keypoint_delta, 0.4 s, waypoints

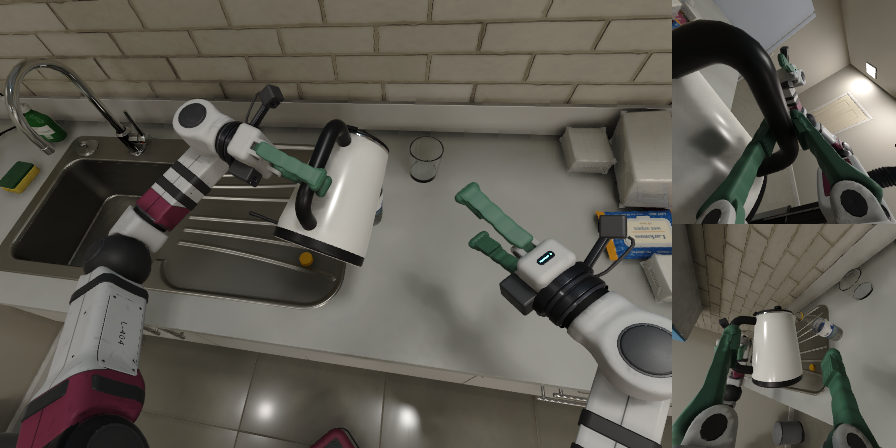R 135 407 232, -48 23 85, 32 95 -8, 100. L -70 372 288, 85 6 -52, -11 -95 -30, 14. Camera 741, -10 86 51, 99 12 0

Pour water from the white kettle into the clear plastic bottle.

R499499499498496499502504499 L500495499501512503498487495
